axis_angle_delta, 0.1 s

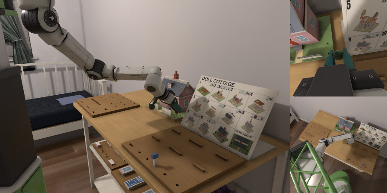R 517 -586 895, 37 -57 -73, -84 -54 0, 26. Base. Camera -625 -454 1314, 96 3 -29, 2 -100 -3

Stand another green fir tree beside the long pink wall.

position: 5.1 -1.2 -0.8; rotation: -0.22 0.17 -0.96 0.3; gripper: 0.0
